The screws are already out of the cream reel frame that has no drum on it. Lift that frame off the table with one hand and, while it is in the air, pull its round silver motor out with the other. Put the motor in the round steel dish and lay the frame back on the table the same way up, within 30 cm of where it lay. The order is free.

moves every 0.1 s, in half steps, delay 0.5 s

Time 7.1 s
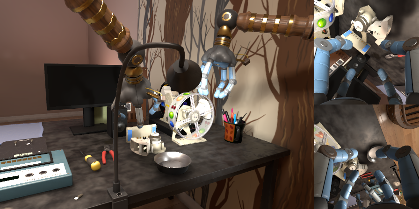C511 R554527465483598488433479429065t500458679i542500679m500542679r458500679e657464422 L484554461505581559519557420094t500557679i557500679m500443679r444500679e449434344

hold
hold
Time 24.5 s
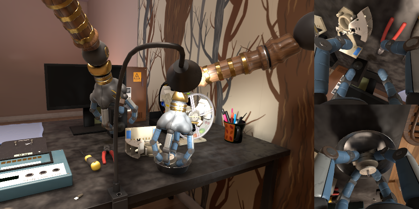C511 R514585437487598486470483406045t500464677i536501679m499529675r467501677e613473412 L463555459516588545486547413094t500557678i557500679m500443679r444500678e447434341

Rt500499500i501500500m500501500r499500500
Rt500499500i501500500m500502500r499500500 L502496499
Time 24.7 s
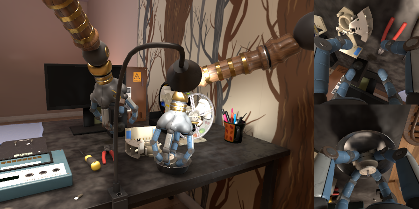C511 R514585437487598486470483406045t500464677i536501679m499529675r467501677e613473412 L463555459516588545486547413094t500557678i557500679m500443679r444500678e447434341

Rt500499499i501500499m500502500r499500499
Rt500498499i502500499m500503500r498499499
Rt500494500i507499499m500511502r491499500
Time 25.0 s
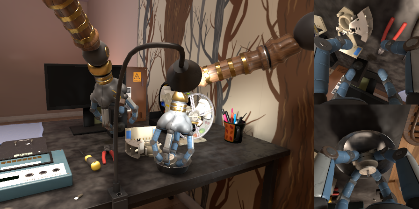C511 R514586437487598486470483406046t500463678i536501679m499529675r467501678e613473412 L463555459516588545486547413094t500557678i557500679m500443679r444500678e447434341

Rt500494501i507499500m501515503
Rt500495501i505499500m501511503
